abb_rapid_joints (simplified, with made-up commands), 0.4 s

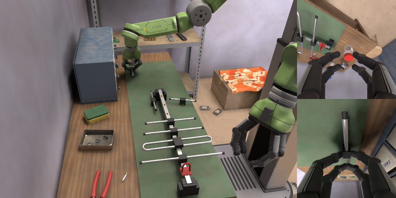R joints 5 34 -3 50 125 96 150, 590 -351 46, 0 -44 -90, 100 1 0, 13, tips 18 -13 145, 18 15 146, -18 4 145, -18 -5 145. L joints 50 -28 44 104 149 118 32, 359 465 209, 37 20 -91, -48 88 0, 30, tips 19 23 147, 18 -23 146, -18 -22 146, -18 22 146. Torso joints 792. Base. Camera 660 844 683, -11 -80 -58, -99 14 -1
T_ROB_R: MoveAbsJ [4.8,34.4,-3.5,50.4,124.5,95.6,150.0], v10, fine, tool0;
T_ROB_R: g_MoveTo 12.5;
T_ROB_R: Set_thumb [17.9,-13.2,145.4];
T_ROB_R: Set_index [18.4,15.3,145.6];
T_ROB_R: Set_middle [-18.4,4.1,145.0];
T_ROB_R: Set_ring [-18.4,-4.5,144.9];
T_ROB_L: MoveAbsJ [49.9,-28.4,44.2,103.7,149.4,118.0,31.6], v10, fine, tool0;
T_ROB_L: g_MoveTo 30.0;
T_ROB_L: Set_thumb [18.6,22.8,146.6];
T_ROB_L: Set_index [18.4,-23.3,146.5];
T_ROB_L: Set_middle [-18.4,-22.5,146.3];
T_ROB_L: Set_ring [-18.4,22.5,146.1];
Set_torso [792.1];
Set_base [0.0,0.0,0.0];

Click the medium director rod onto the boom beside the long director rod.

T_ROB_R: MoveAbsJ [4.7,34.1,-3.2,50.9,124.3,96.2,149.5], v10, fine, tool0;
T_ROB_R: g_MoveTo 0.0;
T_ROB_R: Set_thumb [18.9,23.8,120.4];
T_ROB_R: Set_index [18.4,-35.7,103.9];
T_ROB_R: Set_middle [-18.4,-42.5,99.6];
T_ROB_R: Set_ring [-18.4,41.5,99.9];
T_ROB_L: g_MoveTo 30.3;
T_ROB_L: Set_index [18.4,-23.0,146.4];
T_ROB_L: Set_middle [-18.4,-22.6,146.2];
